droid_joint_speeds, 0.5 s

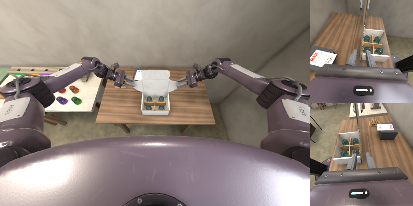R joints 67 41 -88 57 -51 46 -158, 578 -161 192, 1 83 -56, 100 -2 -1, 28. L joints 68 40 -89 57 -50 46 -157, 580 151 194, 0 -83 -56, -100 0 0, 28. Torso joints 858. Base. Head 0 62. Camera 122 0 770, 47 0 -89, 0 -100 0

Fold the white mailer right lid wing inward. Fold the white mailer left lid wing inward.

[-0.04, -0.09, -0.01, -0.03, 0.07, -0.04, 0.04, 0.74, -0.04, -0.09, 0.00, -0.04, 0.05, -0.04, 0.02, 0.75, -0.002, 0.000, 0.000, 0.000, 0.00, 0.00]
